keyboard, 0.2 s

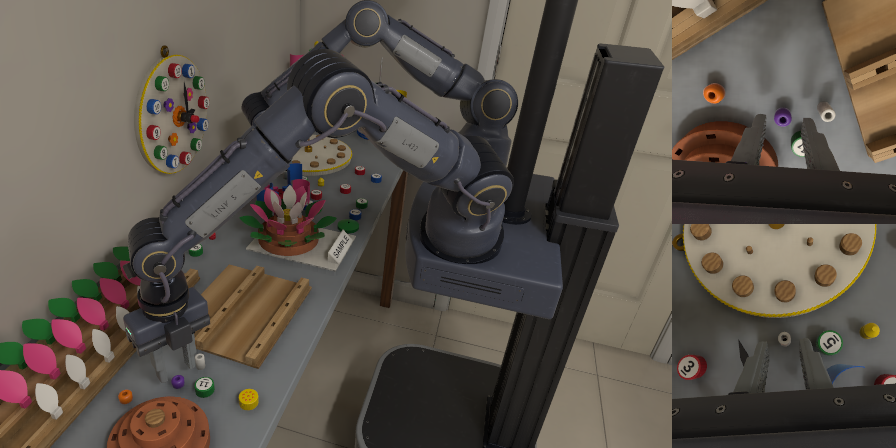R -120 627 1305, 18 84 51, 94 0 -34, 31. L -226 638 586, 0 100 0, 77 0 64, 36. Base. Camera 680, 2 53 85, 100 -4 0

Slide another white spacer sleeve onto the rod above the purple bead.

R> d1 f7 w4
